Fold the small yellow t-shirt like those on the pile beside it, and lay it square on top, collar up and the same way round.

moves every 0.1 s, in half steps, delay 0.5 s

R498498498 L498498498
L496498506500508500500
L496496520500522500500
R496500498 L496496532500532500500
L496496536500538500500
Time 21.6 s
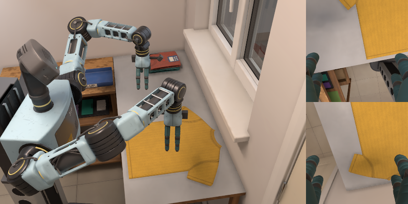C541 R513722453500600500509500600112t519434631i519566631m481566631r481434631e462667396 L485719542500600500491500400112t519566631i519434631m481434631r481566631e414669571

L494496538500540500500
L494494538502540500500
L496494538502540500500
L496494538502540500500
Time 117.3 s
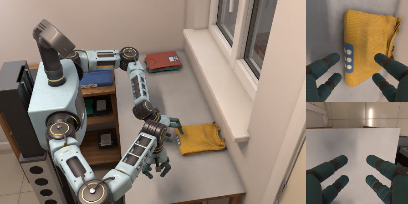C541 R496750433500600500401500487028t518478631i519522631m481522631r481478631e453698369 L519769499563577508576436510052t518534631i519466631m481466631r481534631e466707567

L504512502502500500500
L506512502
L506512502
L506510504
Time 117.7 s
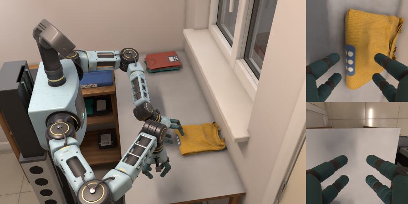C541 R496750432500600500401500487028t518478631i519522631m481522631r481478631e453698369 L520771499563577508576436510052t518534631i519466631m481466631r481534631e466708566

L506510504
L508510504
L508508502
L510506504
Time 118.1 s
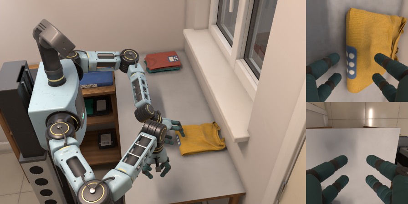C541 R496750432500600500401500487028t518478631i519522631m481522631r481478631e453698369 L521773499563577509576436510052t518534631i519466631m481466631r481534631e466709565

L510506504e502496496
L512504504
L512504502
L510502502
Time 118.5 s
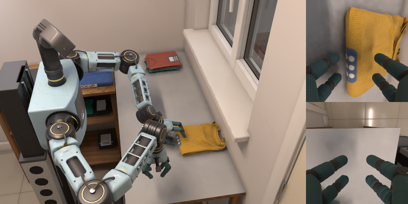C541 R496750433500600500401500487028t518478631i519522631m481522631r481478631e453698369 L522775500563577509576436510052t518534631i519466631m481466631r481534631e466710565

hold
hold
hold
L498500502t500495500i500505500m500505500r500495500
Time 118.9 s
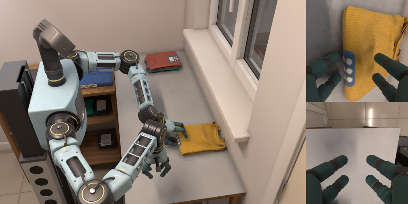C541 R496750432500600500401500487028t518478631i519522631m481522631r481478631e453698369 L525776500563577509576436510052t518534631i519466631m481466631r481534631e466710564

L498502502
L498504502t500495500i500505500m500505500r500495500
L498504500t500495500i500505500m500505500r500495500
L496504500t500495500i500505500m500505500r500495500
L496504500500500498500t500495500i500505500m500505500r500495500
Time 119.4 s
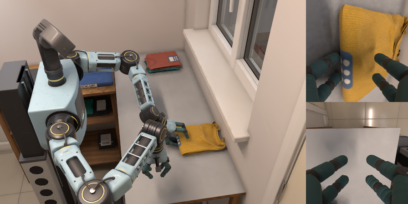C541 R496750433500600500401500487028t518478631i519522631m481522631r481478631e453698369 L526776500563577509576436510051t518533631i519467631m481467631r481533631e466710564

L496504502t500495500i500505500m500505500r500495500
L498504502t500495500i500505500m500505500r500495500
L498504502t500495500i500505500m500505500r500495500
L498504502t500495500i500505500m500505500r500495500
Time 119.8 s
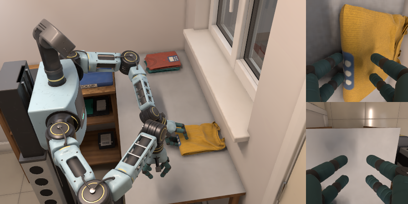C541 R496750432500600500401500487028t518478631i519522631m481522631r481478631e453698369 L526777500563577509576436510038t518527631i519473631m481473631r481527631e466710564

L498504502498502500500t500495500i500505500m500505500r500495500
L498504502t500495500i500505500m500505500r500495500
L498504502t500495500i500505500m500505500r500495500
L498504500t500495500i500505500m500505500r500495500
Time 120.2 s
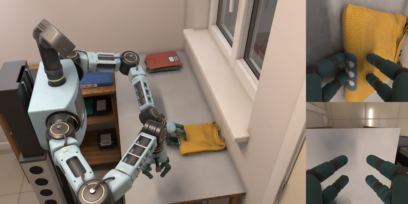C541 R496750432500600500401500487028t518478631i519522631m481522631r481478631e453698369 L525778500564576509576435510025t518520631i519479631m481479631r481521631e466711563

L498504500t500495500i500505500m500505500r500495500
L496504500t500495500i500505500m500505500r500495500
Lt500494500i500506500m500506500r500494500
L496504502t500494500i500506500m500506500r500494500
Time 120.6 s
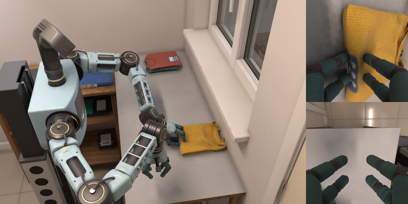C541 R496750433500600500401500487028t518478631i519522631m481522631r481478631e453698369 L525779500564577508576436510015t518515631i519484631m481484631r481516631e466711564

L498502502t500493499i500507499m500506499r500493499
Lt500497499i500508499m500507499r500492499
Li500504498m500508498r500496498
Lt500491496i500511495m500510496r500489495
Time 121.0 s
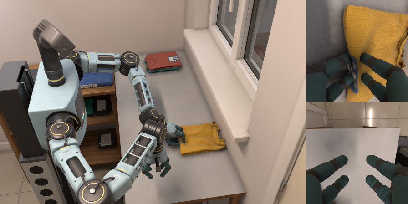C541 R496750432500600500401500487028t518478631i519522631m481522631r481478631e453698369 L525780500564576508576436510007t518510632i519487632m481488632r481513632e466712564

Lt500481490i500526486m500524486r500474486
Lt500473484i500537475m500535475r500463475
Lt500472482i500540471m500538471r500460471
Lm500537472
Li500539472
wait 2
